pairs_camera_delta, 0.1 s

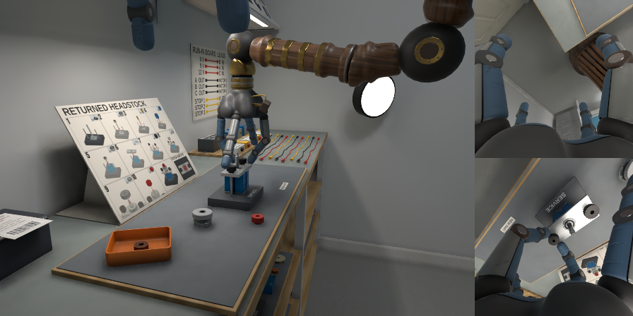R 13 -3 894, 0 97 23, -96 -6 27, 28, tips 0 -24 179, 145 0 159, 0 23 179, -145 0 158. L -112 -102 232, 0 97 23, 15 -22 96, 195, tips 0 110 179, 110 0 179, 0 -110 179, -110 0 179. Base. Camera 322, 0 -97 -23

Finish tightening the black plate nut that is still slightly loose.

R: position x=+0 y=+0 z=+0 grip=-2 thumb thumb_x=+0 thumb_y=+2 thumb_z=+0 index index_x=+1 index_y=+0 index_z=-1 middle middle_x=+0 middle_y=-2 middle_z=+0 ring ring_x=-1 ring_y=+0 ring_z=-1 | L: rotation rx=+0.0 ry=+0.0 rz=-0.1 | base forward=+0 left=+0 turn_left=+0.0
